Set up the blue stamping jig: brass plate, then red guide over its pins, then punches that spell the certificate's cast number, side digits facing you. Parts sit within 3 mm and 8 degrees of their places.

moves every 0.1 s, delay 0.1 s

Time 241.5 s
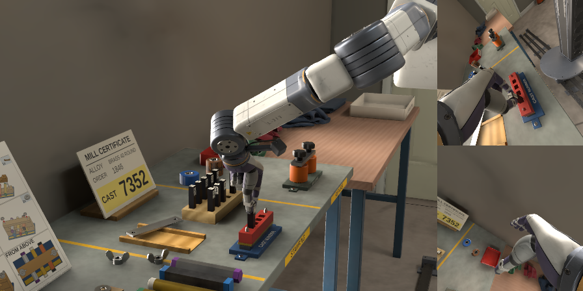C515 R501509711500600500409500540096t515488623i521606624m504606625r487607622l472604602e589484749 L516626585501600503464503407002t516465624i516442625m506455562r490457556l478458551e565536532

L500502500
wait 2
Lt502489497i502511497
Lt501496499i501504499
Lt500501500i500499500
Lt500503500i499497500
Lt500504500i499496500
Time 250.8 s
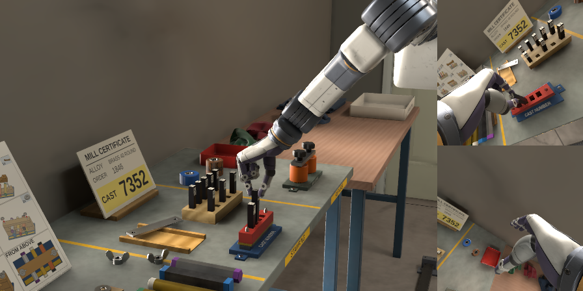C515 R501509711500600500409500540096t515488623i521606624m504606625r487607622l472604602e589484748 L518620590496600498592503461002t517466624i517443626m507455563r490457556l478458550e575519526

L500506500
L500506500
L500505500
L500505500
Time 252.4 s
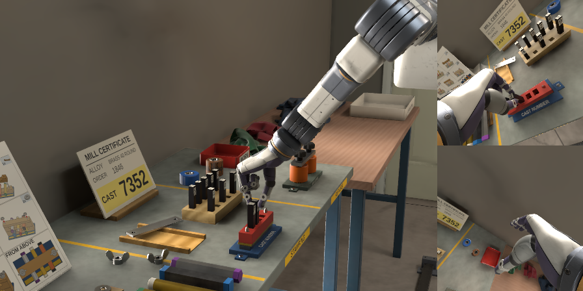C515 R501509711500600500409500540096t515488623i521606624m504606625r487607622l472604602e589484748 L518625590496600498592503460004t516467624i517441626m507455563r490457556l478458550e572523527

hold
Lt500502500i500496500m500500502r500501501l500501501
Lt499499500i499497500m500501506r500501502l501503503
L500499500i498498499r500502506l500501504
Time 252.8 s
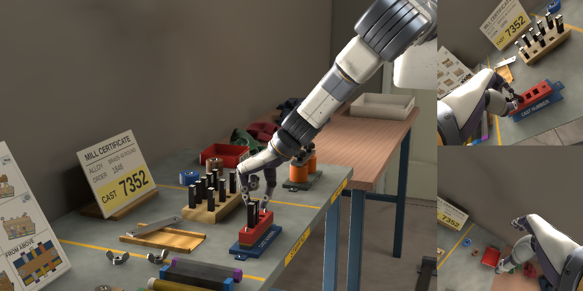C515 R501509711500600500409500540096t515488623i521606624m504606625r487607622l472604602e589484748 L518626590496600498592503460010t517471624i518437626m507455564r490457556l478459551e572523527

L500495500t498499500m500500506r500501504l501502504
L499490501t499500500m500500505r500502507l500501505
L497486503i499500500m500500505r500501505l501501504
L494483508l500500503
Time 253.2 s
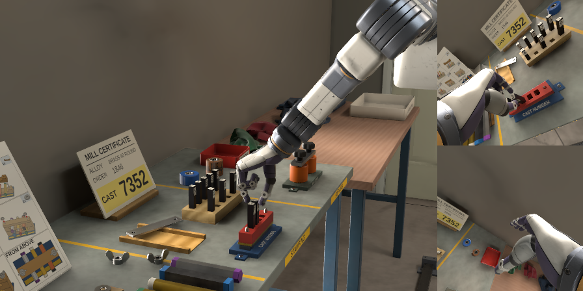C515 R501509711500600500409500540096t515488623i521606624m504606625r487607622l472604602e589484748 L518622591496600498592503460009t515470624i516435625m507456572r490460564l478461557e573521527

L483486519501500499500r500500502
L472491530i500501500l500500501
L464497538
L461500541500500499500l501500501
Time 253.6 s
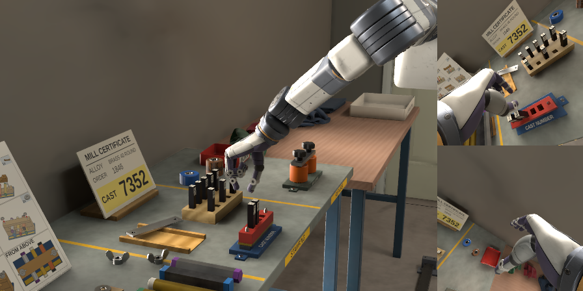C515 R501509711500600500409500540096t515488623i521606624m504606625r487607622l472604602e589484748 L510618599497600499592503460009t515470624i515436625m507456574r490460566l478461559e570525528

L460501543501500499500e466537524
L461501544501500499500
L461502543500500499500
L462504542500500499500
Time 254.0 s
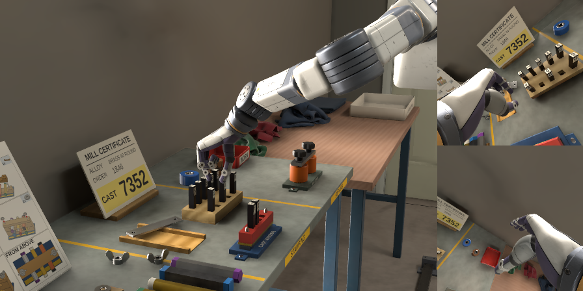C515 R501509711500600500409500540096t515488623i521606624m504606625r487607622l472604602e589484748 L493619619499600499592501460009t515470624i515436625m507456574r490460566l479461559e554543540

L466507536
L473510528501500500500
L485512516
L494512507
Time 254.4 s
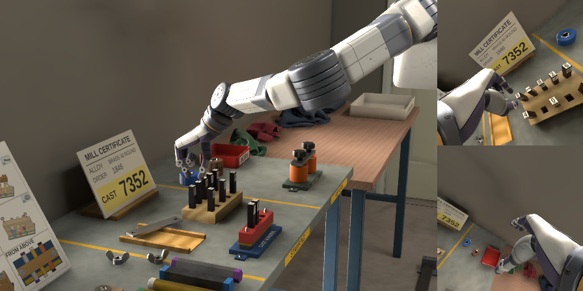C515 R501509711500600500409500540096t515488623i521606624m504606625r487607622l472604602e589484748 L482622631500600500592500460009t515470624i515436625m507456574r490460566l479461559e545551552

L500509501
hold
hold
hold
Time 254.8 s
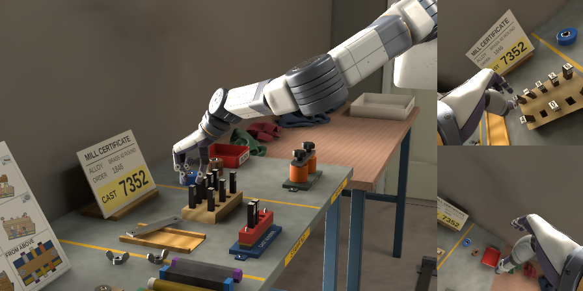C515 R501509711500600500409500540096t515488623i521606624m504606625r487607622l472604602e589484748 L481625631500600500592500460009t515470624i515436625m507456574r490460566l479461559e545553553

L499504499
L499509499
L500513499
L500514500
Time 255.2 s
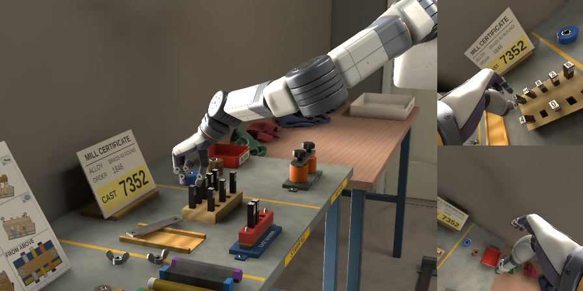C515 R501509711500600500409500540096t515488623i521606624m504606625r487607622l472604602e589484748 L481628631500600500592500460009t515470624i515436625m507456574r490460566l479461559e545554553

L500512500
L499508500
L500504500
hold
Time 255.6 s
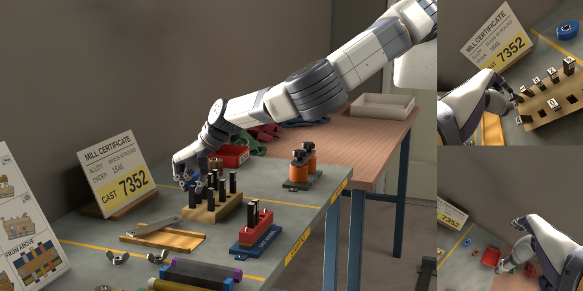C515 R501509711500600500409500540096t515488623i521606624m504606625r487607622l472604602e589484748 L481631631500600500592500460009t515470624i515436625m507456574r490460566l479461559e545555554

hold
L500500500t499495500i500505500
hold
Lt500495500
Lt501495500i501505500
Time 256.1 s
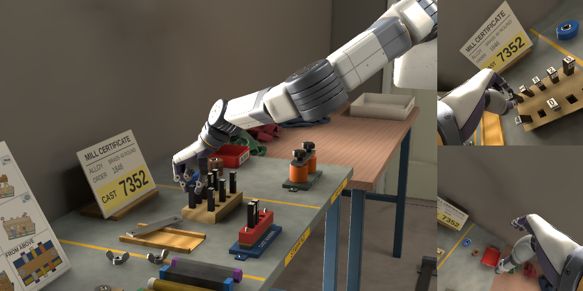C515 R501509711500600500409500540096t515488623i521606624m504606625r487607622l472604602e589484748 L481631631500600500592500460004t515467625i515439626m507456574r490460566l479461559e545556554

Lt501495498i501505498
Lt501490497i502510497m500500497r500500497l500500498
L500499500t501486494i502514494
L500493500t501486495m500500497r500500497l501500497
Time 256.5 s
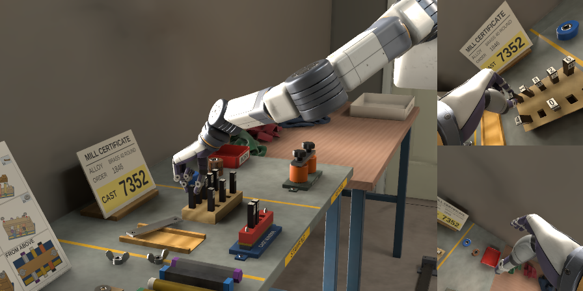C515 R501509711500600500409500540096t515488623i521606624m504606625r487607622l472604602e589484748 L481631631500600500592500460002t515466624i516441625m507456574r490460566l479461559e545556554

L500483500i502514495m500500497r500500497l501499497
L501468499m500500497r500500497e499484493
L504455496m500500497r500500497l500500498e501477488
L512452490500499500500m500500497r500500497l500500498
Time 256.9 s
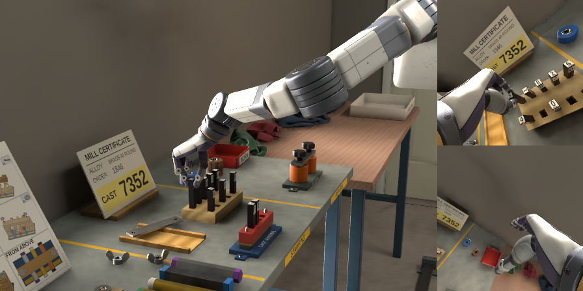C515 R501509711500600500409500540096t515488623i521606624m504606625r487607622l472604602e589484748 L481625631500600500592500460001t515465624i516442625m507456569r490460561l479460555e545553552

L521457482
L531471473t502486496m500500497r500499497l500499498
L539486465500500500500
L543500462m500500497l500499498
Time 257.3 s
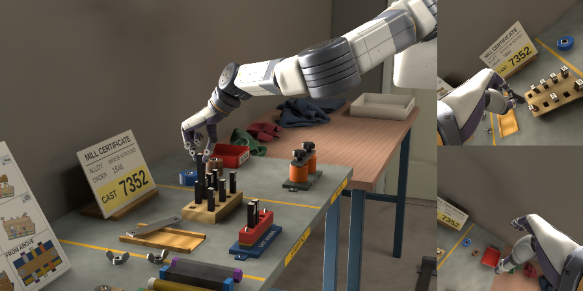C515 R501509711500600500409500540096t515488623i521606624m504606625r487607622l472604602e589484749 L489608624499600500592501461001t515465624i516442625m507456566r491460559l479460553e551542543

L544507461500499501500
L544511462m500499498r499499499l500499499
L543513463
L540515465501500500500
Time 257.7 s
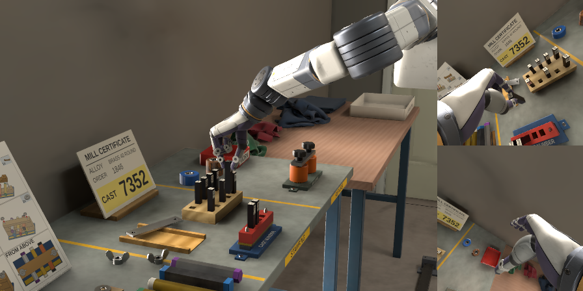C515 R501509711500600500409500540096t515488623i521606624m504606625r487607622l472604602e589484749 L508611607498600500593502462002t515465624i516441625m507455563r490459557l478459551e569526529

L535516470r500498499
L523515480
L511514490
L503509497
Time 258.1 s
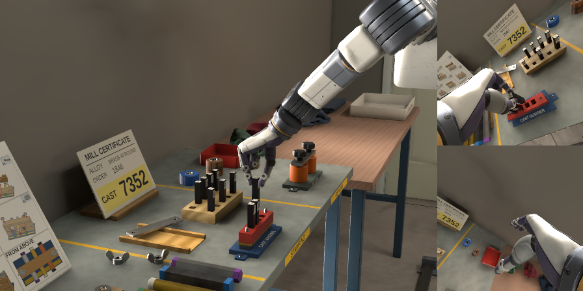C515 R501509711500600500409500540096t515488623i521606624m504606625r487607622l472604602e589484749 L520616597497600501593503462002t515465624i516441625m507455563r490457556l478459551e574520527

hold
hold
L500500500
hold
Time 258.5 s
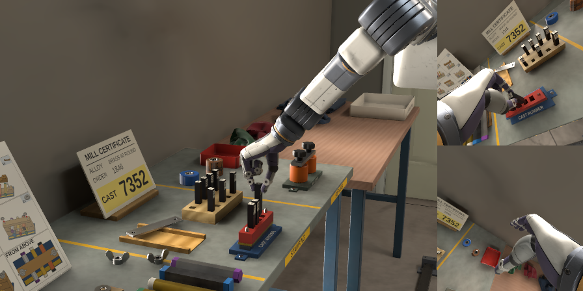C515 R501509711500600500409500540096t515488623i521606624m504606625r487607622l472604602e589484749 L521618596498600501593503462002t515465624i516441625m507455563r490457556l478459551e574520527

L500501500
L500502500
L500504500
L500504500
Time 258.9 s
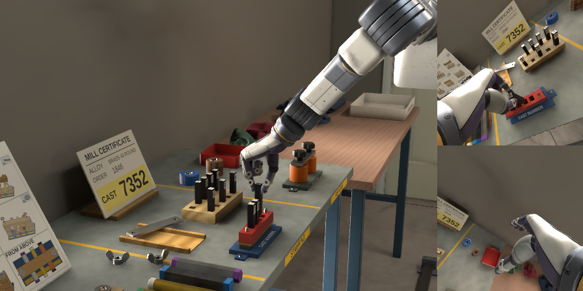C515 R501509711500600500409500540096t515488623i521606624m504606625r487607622l472604602e589484749 L521619596498600501593503462002t515465624i516441625m507455563r490457556l478459551e574520527

L500505500
L500505500
L501505501
L501505501
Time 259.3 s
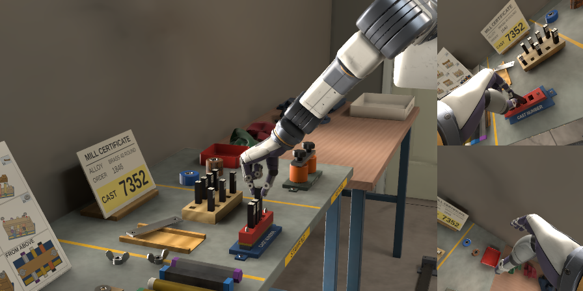C515 R501509711500600500409500540096t515488623i521606624m504606625r487607622l472604602e589484749 L521621596498600501593503462002t515465624i516441625m507455563r490457556l478459551e573522527

L500505500
L500505500
L500505500
L500505500
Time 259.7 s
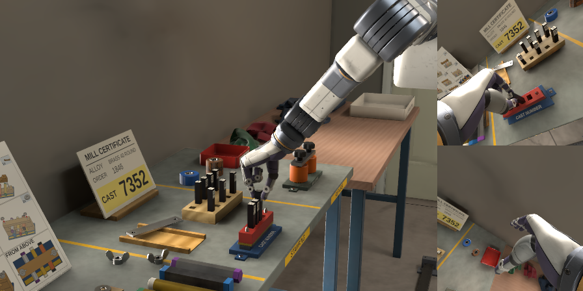C515 R501509711500600500409500540096t515488623i521606624m504606625r487607622l472604602e589484749 L521623596498600501593503462002t515465624i516441625m507455563r490457556l478459551e572523527

L500505500
L500505500
L500505500
L500505500
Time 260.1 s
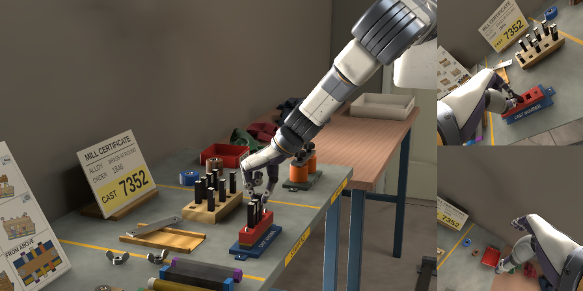C515 R501509711500600500409500540096t515488623i521606624m504606625r487607622l472604602e589484749 L521625596498600501593503462002t515465624i516441625m507455563r490457556l478459551e571525528

L500504500
hold
hold
Lt501490497i502510497
Lt500496499i500504499
